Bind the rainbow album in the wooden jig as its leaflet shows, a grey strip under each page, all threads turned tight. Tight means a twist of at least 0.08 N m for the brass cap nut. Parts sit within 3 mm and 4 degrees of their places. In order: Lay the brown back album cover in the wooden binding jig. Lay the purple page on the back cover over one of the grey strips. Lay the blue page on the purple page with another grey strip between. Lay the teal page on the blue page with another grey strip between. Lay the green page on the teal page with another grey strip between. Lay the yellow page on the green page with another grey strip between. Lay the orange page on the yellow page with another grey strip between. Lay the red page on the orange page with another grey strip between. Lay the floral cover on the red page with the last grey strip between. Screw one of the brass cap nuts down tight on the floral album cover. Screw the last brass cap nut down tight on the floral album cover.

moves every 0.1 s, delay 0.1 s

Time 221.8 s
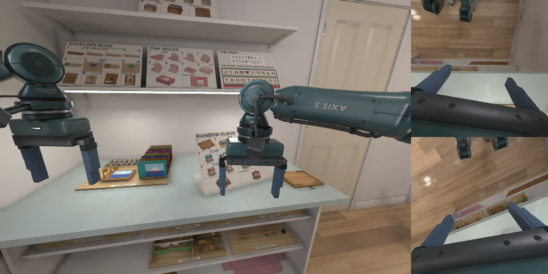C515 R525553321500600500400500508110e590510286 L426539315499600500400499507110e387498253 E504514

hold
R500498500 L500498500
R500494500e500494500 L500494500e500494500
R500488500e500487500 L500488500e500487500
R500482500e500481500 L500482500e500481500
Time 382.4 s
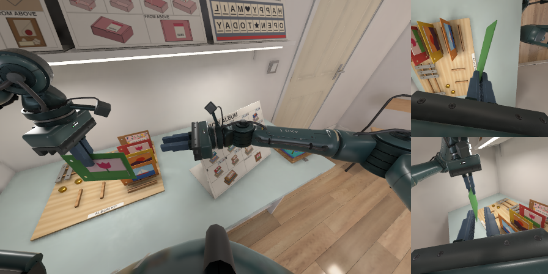C539 R470564321401511492492501600020e594550299 L428568312500600500507500400003e371532267 E504539

L529490514
L518493509
L508497504
hold
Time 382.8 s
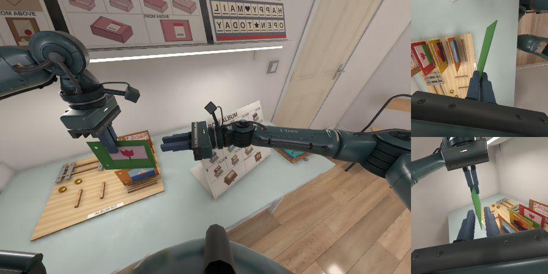C539 R470564321401511492492501600020e594550299 L441563318500600500506500400003e379526280 E504539

L500500500
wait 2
R497500498
R494501496
R489502493
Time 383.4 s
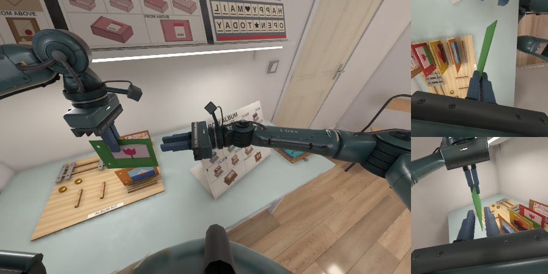C539 R469564321401511492492501600020e593550299 L442563318500600500506500400003e379526280 E504539

R485502492499500501500
R482502494
R481502497
R482502499
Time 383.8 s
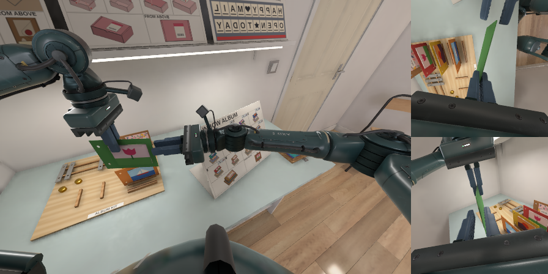C539 R464564318401510492492501600020e589551301 L442563318500600500506500400003e379526280 E504539

R485502499
R492501500
R497501500
hold
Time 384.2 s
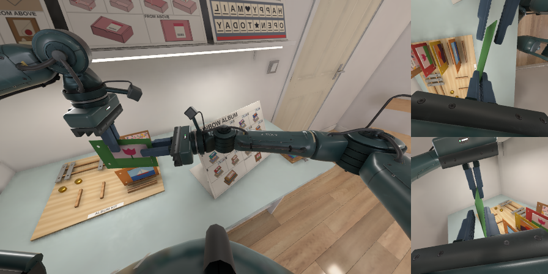C539 R457565318401510492492501600020e584552303 L442563318500600500506500400003e379526280 E504539

hold
R500500500500500500480
hold
hold
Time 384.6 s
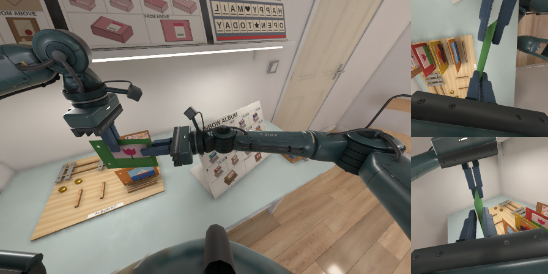C539 R457565318401510492492501600005e584552303 L442563318500600500506500400003e379526280 E504539

hold
hold
hold
L500500500500500500518
hold
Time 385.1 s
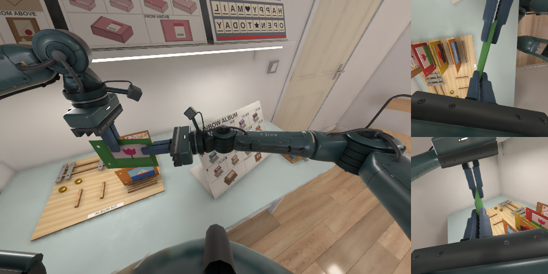C539 R457565318401510492492501600004e584552303 L442563318500600500506500400004e379526280 E504539

hold
hold
L500497500
L500491500
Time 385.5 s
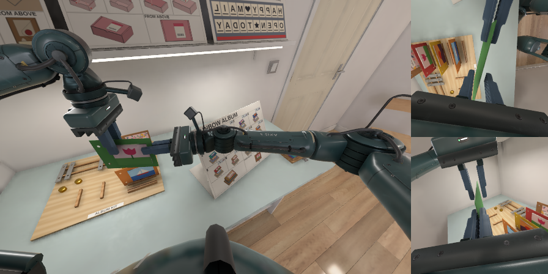C539 R457565318401510492492501600004e584552303 L442562318500600500506500400021e379526280 E504539

L499484501
L496480502500498500500
R505502500498501500500 L489488504502494499500
R513505501495501499500 L480503507503489498500
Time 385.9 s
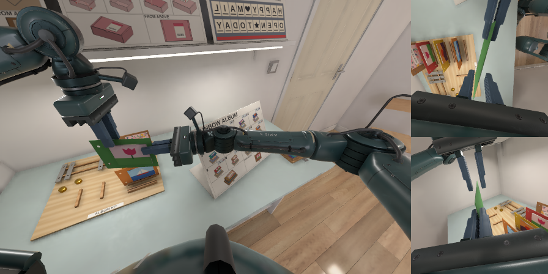C539 R458565318401510493493502600004e584552302 L439556319501600501510501401021e378524280 E504539

R526510502491501498500 L472517510504484497500
R540515504486501498500 L468525512505482497500
R550519505483501498500 L467528513505481497500
R553520505482501498500e537499477 L467529513505481497500
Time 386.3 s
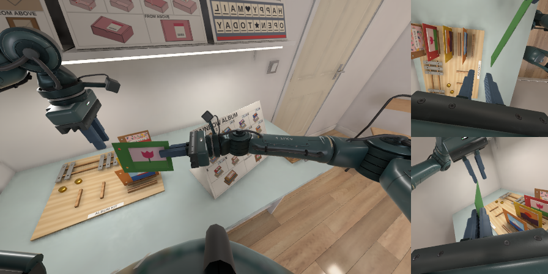C539 R474571319401511493495521598004e597554296 L426565324504600508535506406021e372532269 E504539

R553521505481502497500 L466529513505481497500
R552520505481502497500 L466528513506482497500
R553521505481501497500 L466528513506481497500
R553521505481501498500 L466528513505481497500
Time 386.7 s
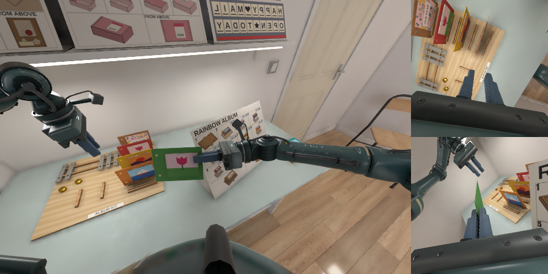C539 R493579321401513492499544590004e608553288 L413576329506598516556510418021e368536261 E504539

R553521505481501498500 L465528513505481497500
R553521505482501497500e517495481 L465528513506481497500
R553520506482502497500e514493484 L465528513506481498500
R552520506482502497500 L466528513505481498500
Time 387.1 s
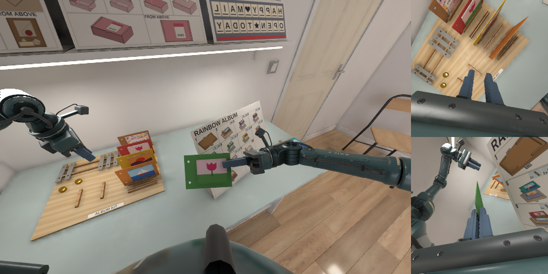C539 R519589323401514491503569572004e618551277 L396590335504596526580513441021e366540251 E504539

R552521505481501497500 L466528513505481497500
R553521505481501497500 L465528513505481497500
R553520505482502497500 L464527513506482497500
R553521505482502497500e502501497 L464527513506481497500
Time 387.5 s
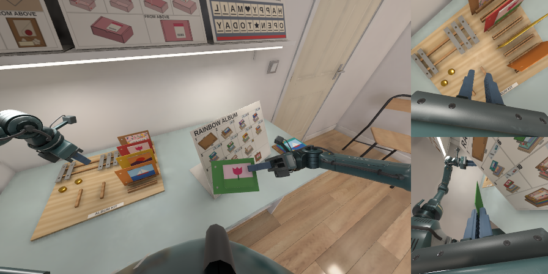C539 R541597325402515490508586551004e622551272 L382601341501594534593512465021e365541249 E504539

R553521505481501497500e498502503 L463526513505481497500
R552520506481501497500e496506504 L463524514505481497500
R552520506482502497500e494510507 L462522514506481497500
R552521505482502497500e490513512 L461522513506481497500
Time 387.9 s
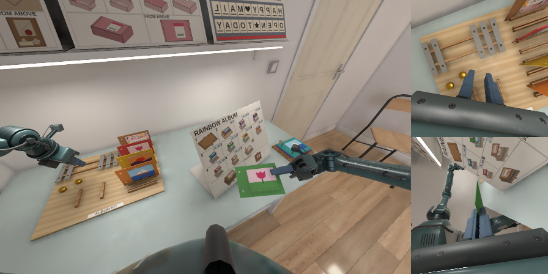C539 R561605327402516488512595528004e621552272 L367611346496592539599509490021e366542250 E504539

R548519505483501498500 L460521514505481498500
R541517505485501498500 L460521515505481497500
R530513503489501498500 L461521514505482497500e504503522
R517507502493501499500 L461520513505482497500
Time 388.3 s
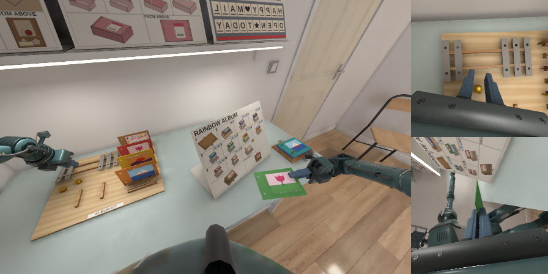C539 R582613329402516486516599503004e615561278 L348621352488589544598503521021e367544259 E504539

R507503501 L466516513505484498500
L474514509504487499500
L483509506502492499500
L492504503
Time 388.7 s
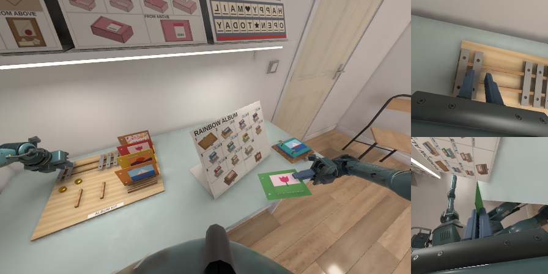C539 R584614329402516486516599501004e613562280 L336627356482587546592499539021e370547267 E504539

L498501501500499500500
hold
hold
L500502500
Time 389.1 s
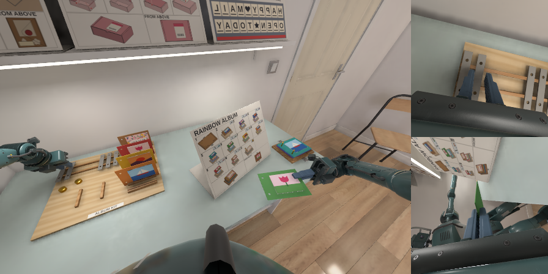C539 R584614329402516486516599501004e613562280 L336627356481587546592499540021e371547267 E504539

L500505500
L501509500
L501511499
L501511499
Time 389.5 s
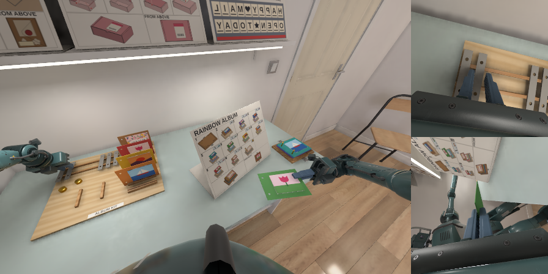C539 R584614329402516486516599501004e613562280 L336630356481587546592499540021e371548268 E504539

L500509500
L500505501
hold
hold
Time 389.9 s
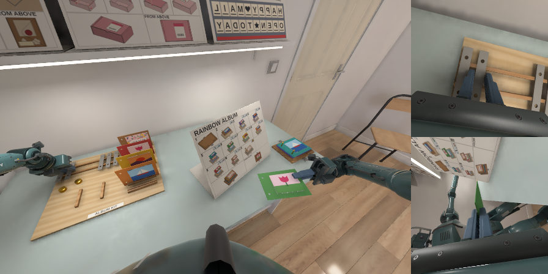C539 R584614329402516486516599501004e613562280 L336633356481587546592499540021e372549269 E504539

L500500500500500500487
hold
hold
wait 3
L500497500
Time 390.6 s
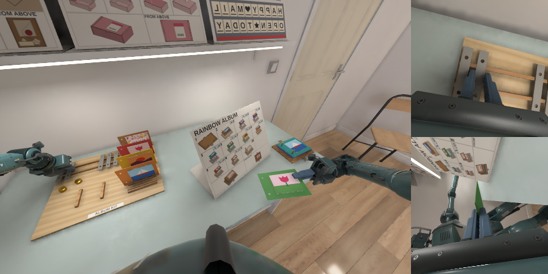C539 R584614329402516486516599501004e613562280 L336633356481587546592499540018e372549269 E504539

L501494500
L506489498
L513485497
L528482495500501500500
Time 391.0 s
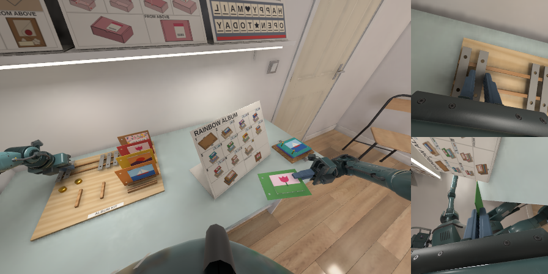C539 R584614329402516486516599501004e613562280 L339629355481587546592499540018e370547266 E504539

L541480492500502500500
L549479491500503500500
L552479491500503500500
L552480491500503500500
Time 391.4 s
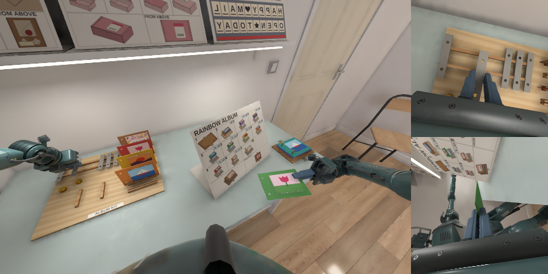C539 R584614329402516486516599501004e613562280 L358620352483586547593499536018e367543257 E504539

L552479491500503500500
L552479491499503500500
L552479491499503500500
L553480491499503500500
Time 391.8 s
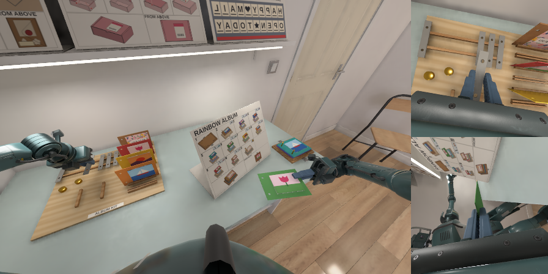C539 R584614329402516486516599501004e613562280 L381611348484586548595499532018e366542253 E504539

L552480490500503500500
L552480491500503500500
Re500500500 L552479491e504494517
L551479491499502500500
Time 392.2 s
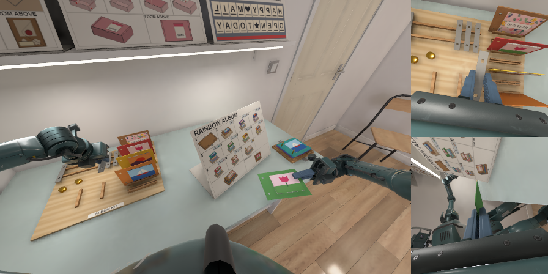C539 R584614329402516486516599501004e613562280 L403602344486586549596499529018e367541257 E504539

L551479491499503500500
L552481491499503500500
L552480492500503500500
L551479491500503500500
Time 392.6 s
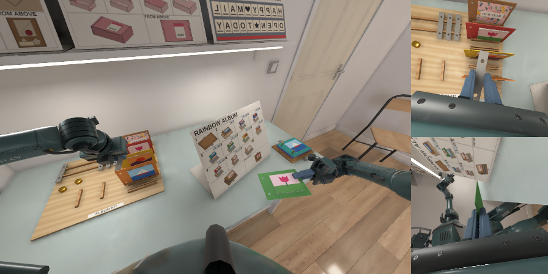C539 R584614329402516486516599501004e613562280 L423594341488586549597499526018e370539266 E504539

L551479491500503500500e521486538
L551479491500503500500e526483540
L552480491500503501500e529483541
L552480491500503500500e535483540
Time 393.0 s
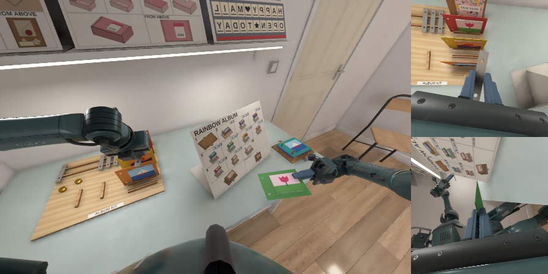C539 R584614329402516486516599501004e613562280 L447584336490586549598500521018e381532286 E504539

L551479492500503500500e538481537
L551479492500503500500
L552479491500503500500
L552479492500503500500
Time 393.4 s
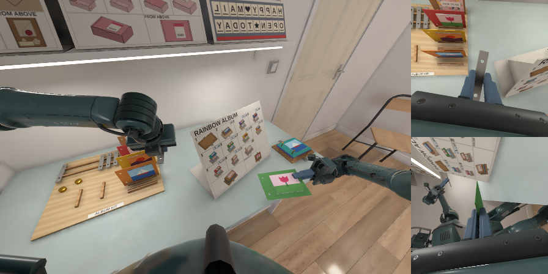C539 R584614329402516486516599501004e613562280 L470575332492586550599500517018e399524301 E504539

L551480492500503500500
L549485492e548484518
L547493492500503500500
L543505493500503500500
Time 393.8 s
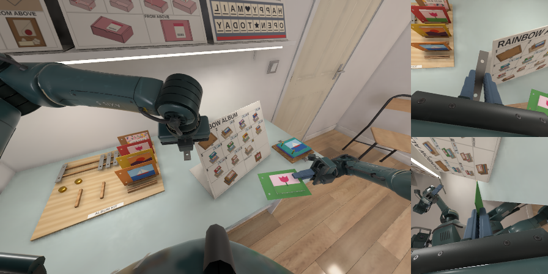C539 R584614329402516486516599501004e613562280 L491569328493586550599500514018e420518309 E504539

L539518493500503499500
L534532494500503499500
L530542495500503500500
L528547495500503500500
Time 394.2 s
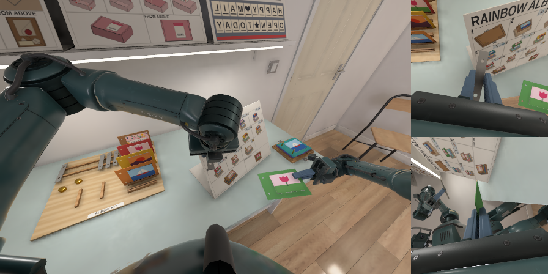C539 R584614329402516486516599501004e613562280 L506581326495587550600500510018e436523314 E504539

L528548495500503500500
L528549495500503500500e531526504
L527548495501503500500e532525501
L525544495500503499500
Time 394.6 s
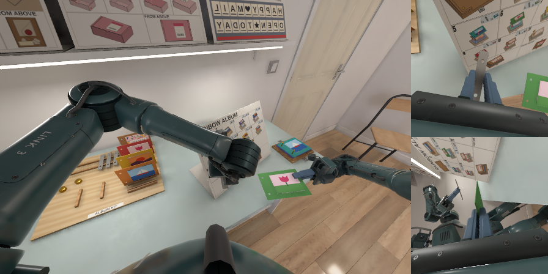C539 R584614329402516486516599501004e613562280 L518602324496586550600501506018e450535316 E504539

L521538495500502499500
L515526497
L509515498500501500500
L503506500
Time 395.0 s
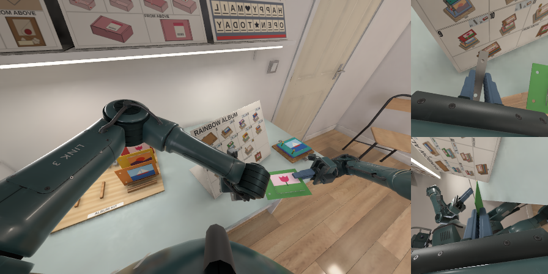C539 R584614329402516486516599501004e613562279 L524613322498586550600500504018e457542315 E504539

hold
L500500500
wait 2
B501499501
B501496502
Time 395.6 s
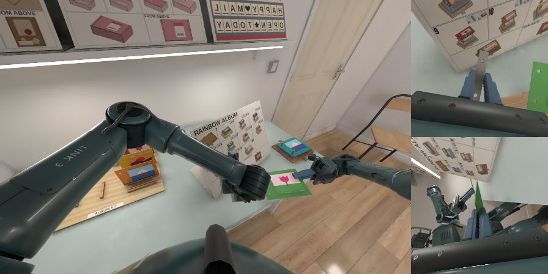C539 R584614329402516486516599501004e613562280 L525614322498587550600500503018e458543315 E504539

B502493503
B503491504
B504488505
B505486506
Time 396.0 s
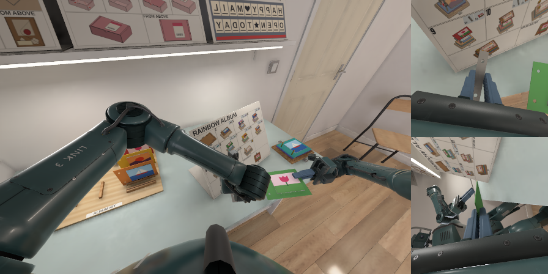C539 R584614329402516486516599501004e614562280 L525614322498587550600500503018e458543315 E504539

B506483507
B506481508
B507478510
B508476511
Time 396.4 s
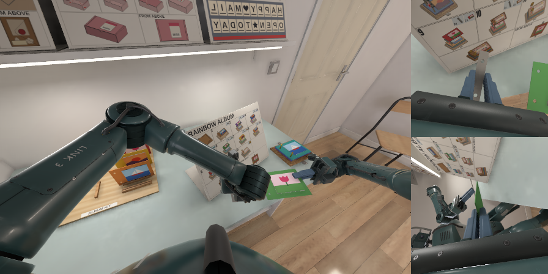C539 R584614329402516486516599501004e615562280 L525614322498587550600500503018e458543315 E504539

B509474512
B509473512
B510471513
B511469514
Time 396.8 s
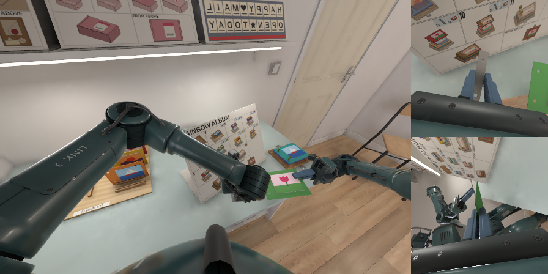C539 R584614329402516486516599501004e615562280 L525614322498587550600500503018e459543315 E504539

B512467515
B512465516
B512464516
B513463517
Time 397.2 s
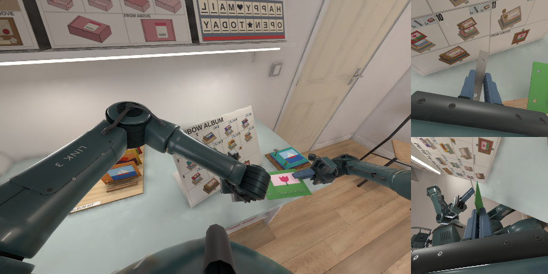C539 R584614329402516486516599501004e615562281 L525614322498587550600500503018e459543315 E504539

B513462517
B513461517
B514460518
B514460518
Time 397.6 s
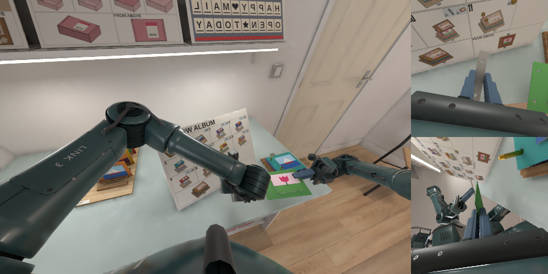C539 R584614329402516486516599501004e615562281 L525614322498587550600500503018e459543315 E504539

B514459518
B514459518
B514459519
B514460519
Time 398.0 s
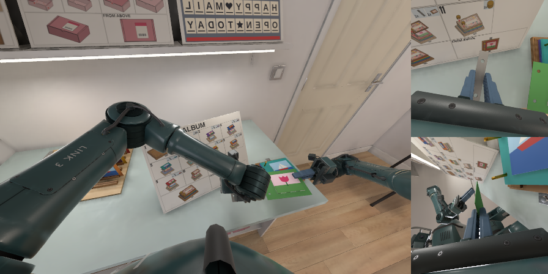C539 R584614329402516486516599501004e615562281 L525614322498587550600500503018e459543315 E504539

B514460518
B514460517
B514461517
B513462517
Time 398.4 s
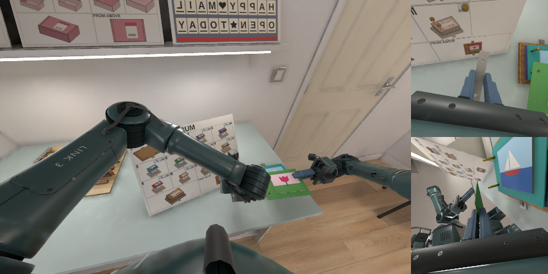C539 R584614329402516486516599501004e614562280 L525614322498587550600500503018e458543315 E504539

B513463517
B512464516
B512466516
B511467515
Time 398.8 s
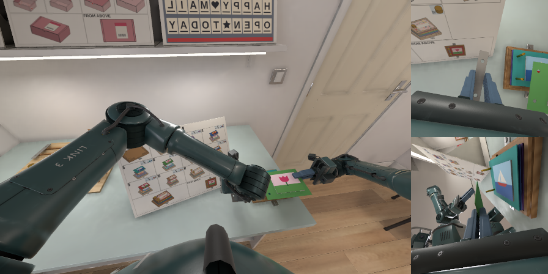C539 R584614329402516486516599501004e613562279 L525614322498587550600500503018e457543315 E504539

B511468514
B510470513
B510472513
B509475512
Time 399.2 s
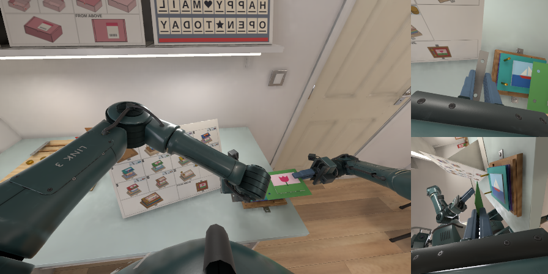C539 R584614329402516486516599501004e613562280 L525614322498587550600500503018e457543315 E504539

B508477510
B507479509
B506481509
B505483508
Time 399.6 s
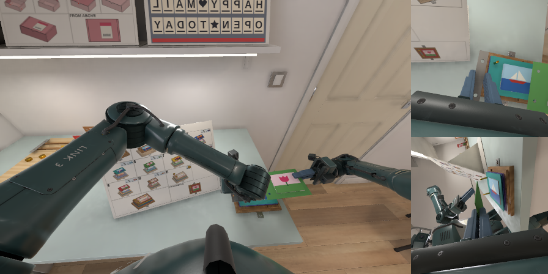C539 R584614329402516486516599501004e614562280 L525614322498587550600500503018e458543315 E504539

B505486506
B504488505
B503491504
B502494503
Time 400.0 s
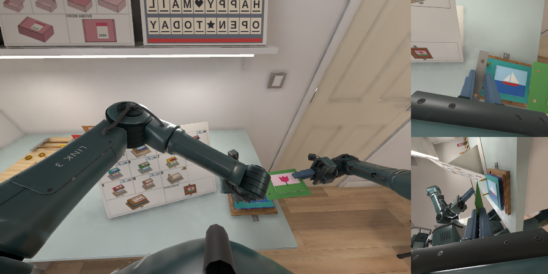C539 R584614329402516486516599501004e614562280 L525614322498587550600500503018e458543315 E504539

B501497501
hold
hold
R500500499 L500502499
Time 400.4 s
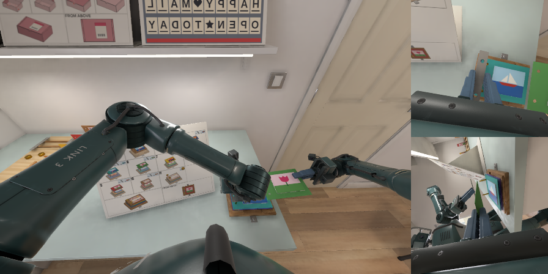C539 R584614329402516486516599501004e613562279 L525614322498587550600500503018e458543315 E504539

R501500499 L500506499
R502500498 L501509499
R502500497 L501511498
L501509498
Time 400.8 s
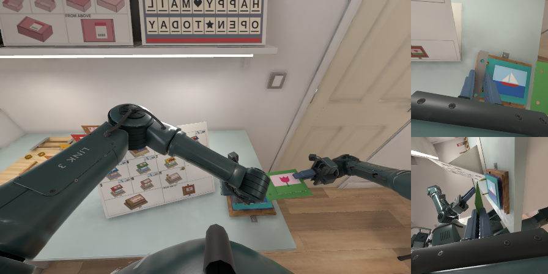C539 R584614328402516486516599501004e614562279 L525617322498587550600500503018e458544315 E504539

L500506499
R500500500 L500502500
hold
hold
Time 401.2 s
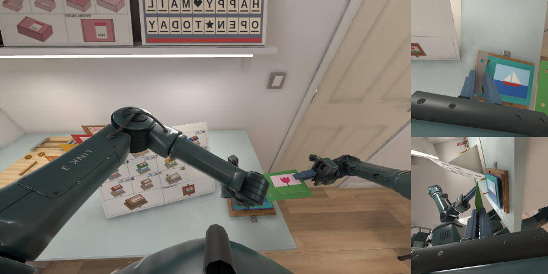C539 R584614328402516486516599501004e614562279 L525619321498587550600500503018e459546315 E504539

L503501501
L506503503
L509506504
L510507504
L507508503
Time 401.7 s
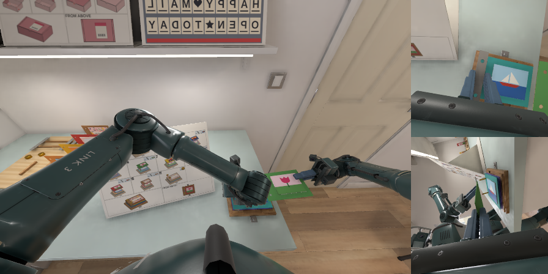C539 R584614328402516486516599501004e614562279 L528621323498587550600501503018e462547314 E504539

L503510501
L501514500500501499500
L500516500
L500515500
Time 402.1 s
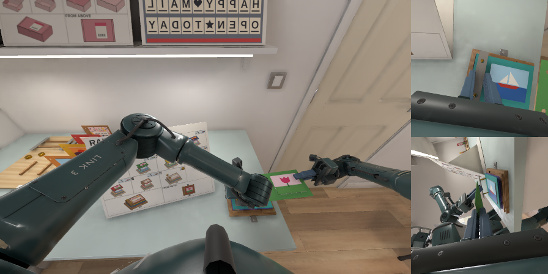C539 R585614328402516486516599501004e614562279 L529626323499587550600500503018e463551313 E504539

L500511500
L500506500
hold
hold
